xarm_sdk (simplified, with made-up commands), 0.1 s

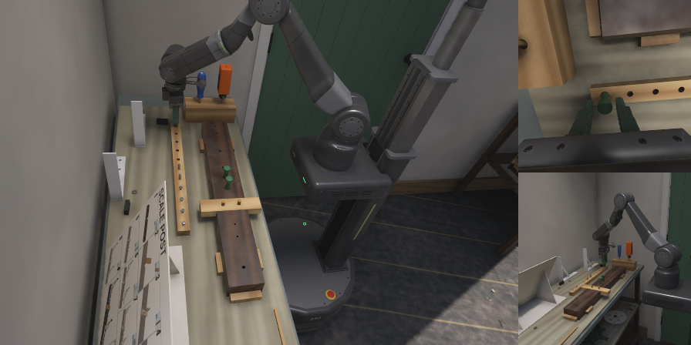R 588 -237 77, 0 0 -100, 0 100 0, 33. Base. Camera 645 829 871, -27 -67 -69, -96 21 17
arm.set_servo_cartesian([588.1, -236.9, 77.4, -179.9, -0.1, 179.7])
arm.set_gripper_position(257)
base.move(0.0, 0.0, 0.0)

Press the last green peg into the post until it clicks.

arm.set_servo_cartesian([588.6, -236.6, 77.9, -179.9, 0.0, 179.7])
arm.set_gripper_position(2)
base.move(-0.1, 0.1, 0.0)
